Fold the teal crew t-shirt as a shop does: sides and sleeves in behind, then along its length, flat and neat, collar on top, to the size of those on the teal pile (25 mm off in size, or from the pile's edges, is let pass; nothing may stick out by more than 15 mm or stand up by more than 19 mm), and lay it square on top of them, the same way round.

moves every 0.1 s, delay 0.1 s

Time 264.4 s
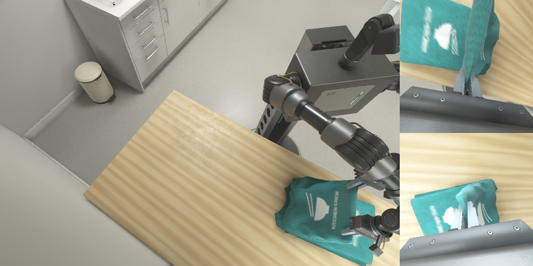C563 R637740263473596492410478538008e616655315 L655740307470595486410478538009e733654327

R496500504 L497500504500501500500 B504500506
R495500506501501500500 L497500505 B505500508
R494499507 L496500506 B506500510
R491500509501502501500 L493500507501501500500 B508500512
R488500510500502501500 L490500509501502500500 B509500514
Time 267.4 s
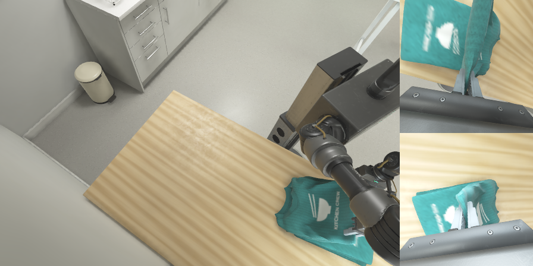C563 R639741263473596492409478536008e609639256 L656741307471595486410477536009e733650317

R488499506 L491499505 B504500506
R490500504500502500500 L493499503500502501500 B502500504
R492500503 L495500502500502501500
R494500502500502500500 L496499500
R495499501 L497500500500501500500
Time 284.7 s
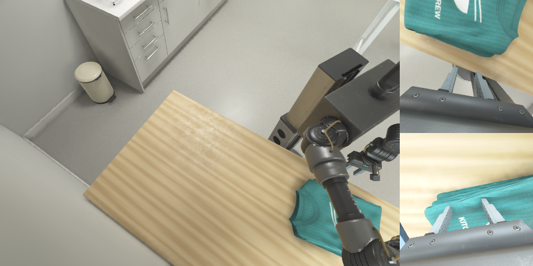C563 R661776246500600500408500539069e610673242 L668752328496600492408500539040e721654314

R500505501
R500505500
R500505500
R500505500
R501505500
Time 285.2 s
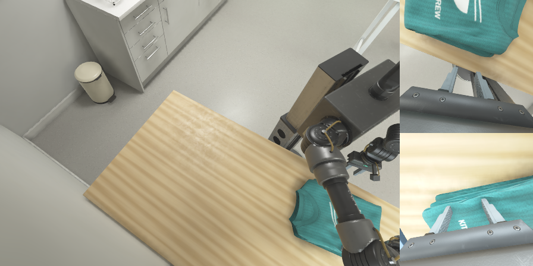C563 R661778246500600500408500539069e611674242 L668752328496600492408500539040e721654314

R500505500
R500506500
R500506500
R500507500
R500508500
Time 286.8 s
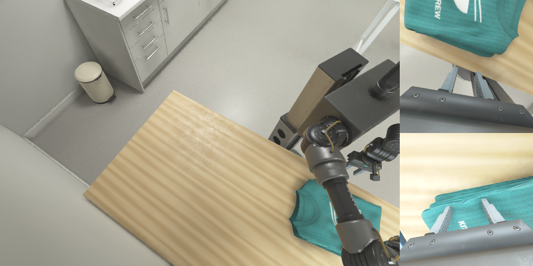C563 R661779246500600500408500539069e611675242 L668752328496600492408500539040e721654314

R495483502
R493485503
R491488504
R488490505
R486493506
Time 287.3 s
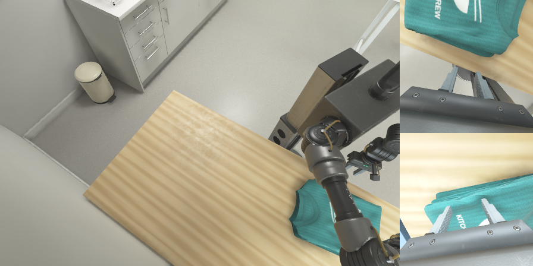C563 R658771248500600500408500539069e605670242 L668752328496600492408500539040e721654314

R486496506
R488498505
R491499504
R494500502
hold
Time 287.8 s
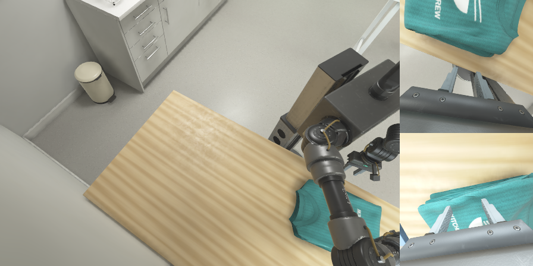C563 R652770250500600500408500539069e600669243 L668752328496600492408500539040e721654314

R500500501
hold
hold
R494500502
R488500505
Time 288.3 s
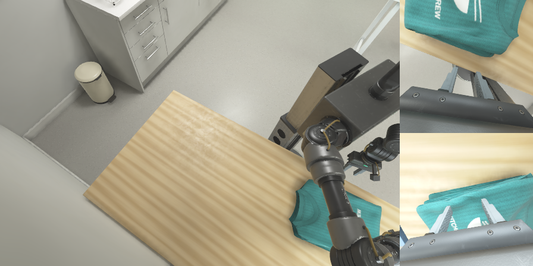C563 R652770250500600500408500539069e600669243 L668752328496600492408500539040e721654314

R482500508
R479500509
R480500508
R483500507e480507501
R490500504e486508500
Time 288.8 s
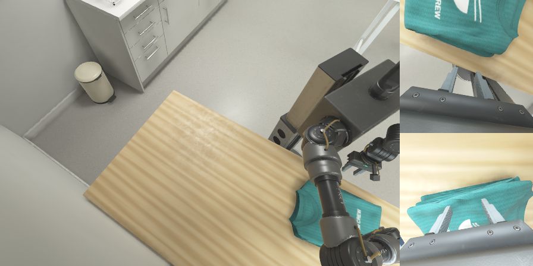C563 R644770254500600500408500539069e593670243 L668752328496600492408500539040e721654314

Re494505500
hold
hold
hold
R499500500
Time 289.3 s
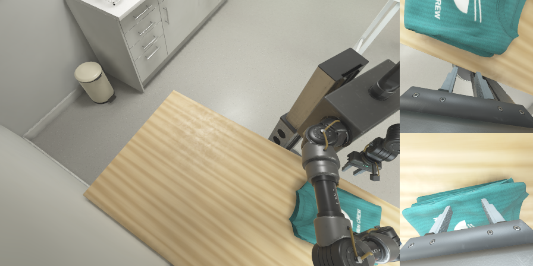C563 R642770254500600500408500539069e589672244 L668752328496600492408500539040e721654314

R496500499
R494500499
R494499499500500500495
R494499499
R494499498
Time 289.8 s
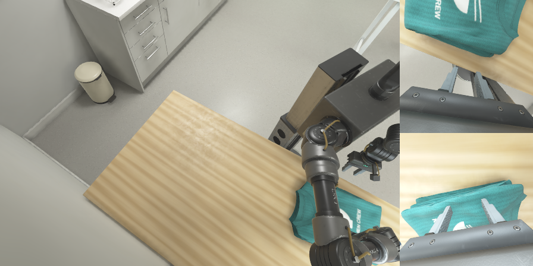C563 R640770254500600500408500539068e587672244 L668752328496600492408500539040e721654314

R494500498
R494500498
R494500498
R494499498
R494499499500500500495
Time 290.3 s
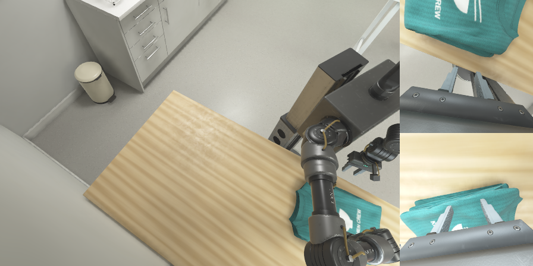C563 R637770253500600500408500539064e584672245 L668752328496600492408500539040e721654314

R494499499
R493500499
R493500498
R493501498
R494500499
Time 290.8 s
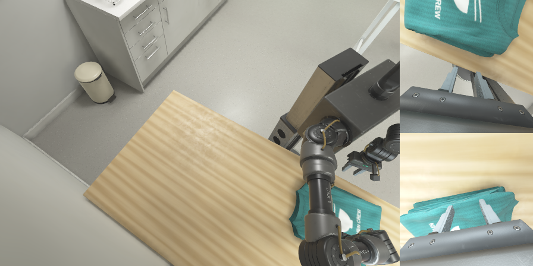C563 R633769252500600500408500539059e580672246 L668752328496600492408500539040e721654314

R494500499
R494500499
R494501499
R494501499500500500495
R494500499
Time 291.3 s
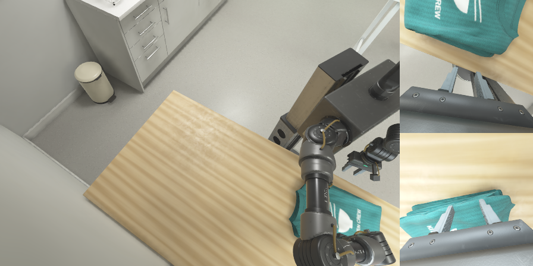C563 R630770252500600500408500539059e576673247 L668752328496600492408500539040e721654314

R494500499
R494501499
R494501499
R494501499
R494501499
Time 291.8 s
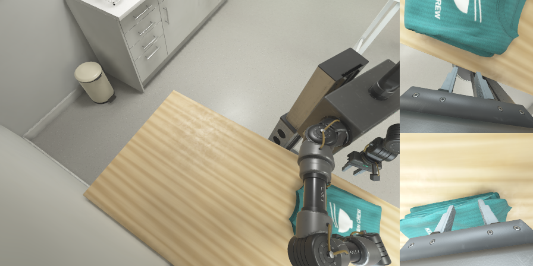C563 R627770251500600500408500539054e573673248 L668752328496600492408500539040e721654314

R493501499
R494501499500500500495
R494502499
R494502499
R494502499
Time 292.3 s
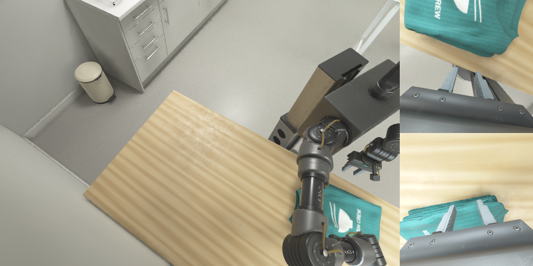C563 R625771251500600500408500539049e571674249 L668752328496600492408500539040e721654314

R494502499
R494502500
R494502500
R494502500500500500495
R495503500
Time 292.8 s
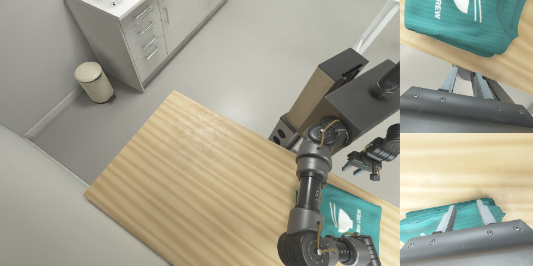C563 R621772250500600500408500539049e567675250 L668752328496600492408500539040e721654314

R495504500e498499501
R495504500e498498501
R495503500e496500502
R495503500
R495503500500500500495
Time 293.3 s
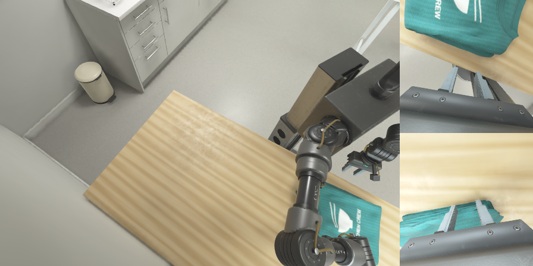C563 R619774250500600500408500539044e566675250 L668752328496600492408500539040e720654314

R495503501
R495505501500500500497
R496505501e494508502
R496505501e494509502
R496504501e495508502
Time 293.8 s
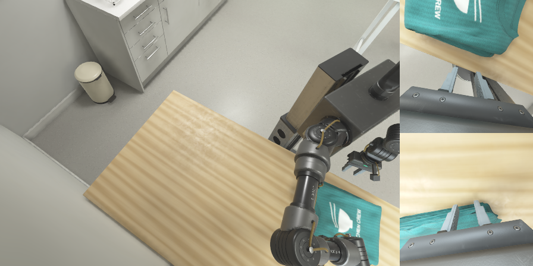C563 R617776250500600500408500539036e563678252 L668752328496600492408500539040e721654314

R496504501500500500496e494505502
R496505501e495506502
R497505502
R497505502
R497505502
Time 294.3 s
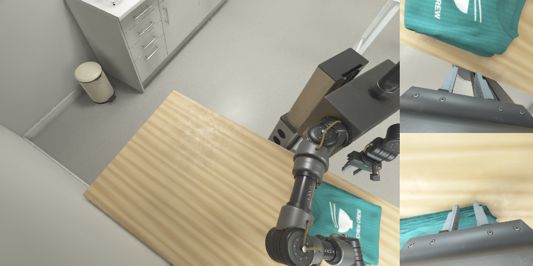C563 R615778251500600500408500539032e561681252 L668752328496600492408500539040e721654314

R497505502
R498505502
R498505502
R499504502
R501502502
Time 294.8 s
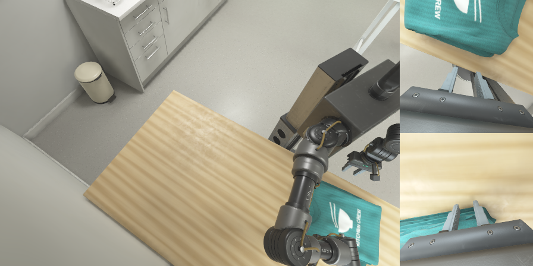C563 R614780252500600500408500539032e560682253 L668752328496600492408500539040e721654314

R502501504
R502501506
R502501506
R503501506
R503501506
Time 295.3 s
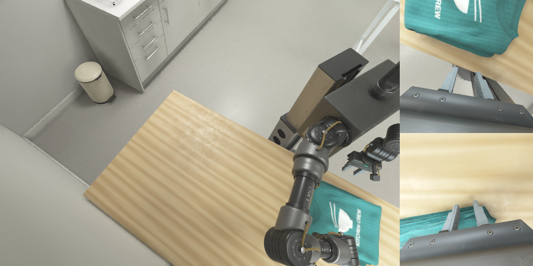C563 R614781254500600500408500539032e561683252 L668752328496600492408500539040e721654314

R503501506
R503501506
R503501506
R502501506500500500497
R502501505
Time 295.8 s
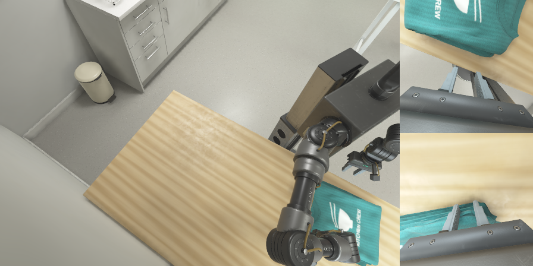C563 R616782257500600500408500539032e563683251 L668752328496600492408500539040e721654314

R501501504
R501501503
hold
R501500501
hold
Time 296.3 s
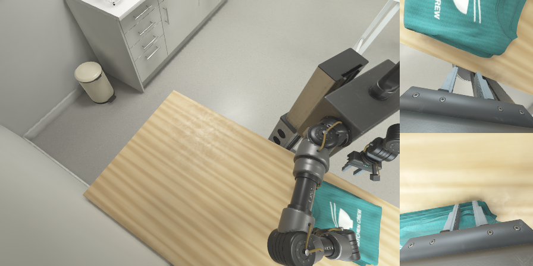C563 R616782258500600500408500539029e563684251 L668752328496600492408500539040e721654314

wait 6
R500499501
R500497501
R501496502
R501496503
R502497504
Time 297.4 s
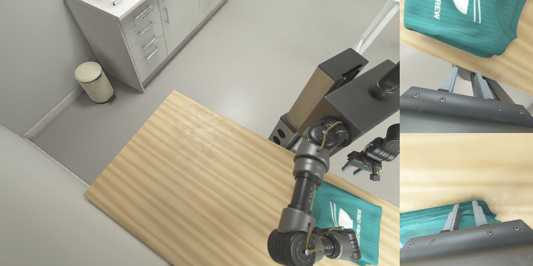C563 R616781259500600500408500539029e563683251 L668752328496600492408500539040e721654314

R502498503
R502499502
hold
R499499498
R498499496
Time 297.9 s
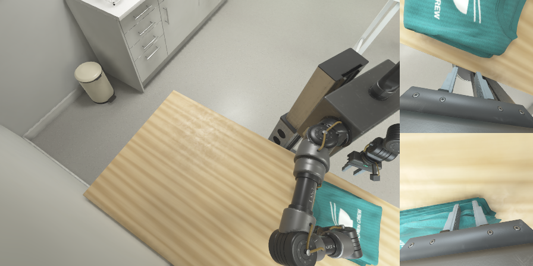C563 R617781260500600500408500539029e564683251 L668752328496600492408500539040e721654314

R497498494
R498498495500500500503
R498495496
R499492498500500500507
R500486499
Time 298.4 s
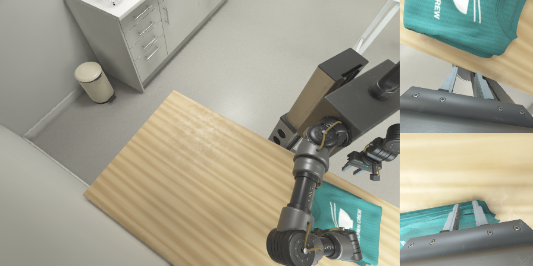C563 R616779257500600500408500539036e562682252 L668752328496600492408500539040e721654314

R502483499500500500504
R504482500
R506483501500500500505e505488499
R508485503e510486497
R510487504500500501504e511490495
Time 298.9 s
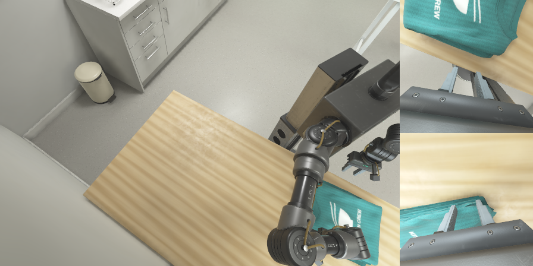C563 R618771257501600500408501539045e563677252 L668752328496600492408500539040e721654314

R512490506e513492494
R512493506e513495494
R512494505e511494494
R509497505e509496495
hold
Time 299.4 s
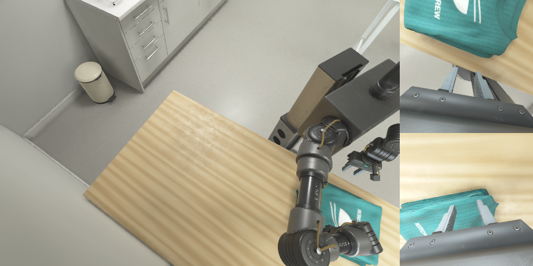C563 R623767259500600500408500539049e568674250 L668752328496600492408500539040e721654314

hold
hold
R499502501500500500497
R497504503
R495506504
R493507505500500500495
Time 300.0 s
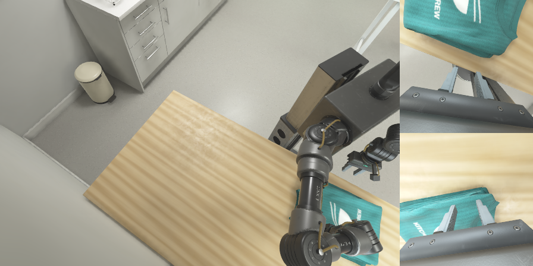C563 R622769261500600500408500539046e569675249 L668752328496600492408500539040e720654314

R492509505
R492509505500500500495
R494507504
R496505503500500500495
R498503502
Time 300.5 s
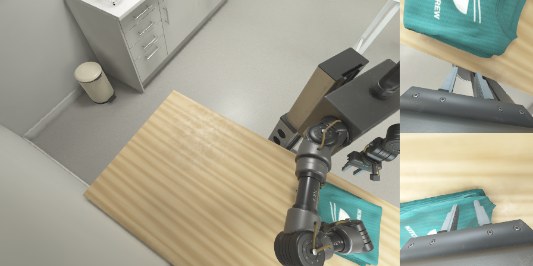C563 R619772263500600500408500539031e566678250 L668752328496600492408500539040e720654314

hold
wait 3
R500502500
R500504500
R500506500
R500506500
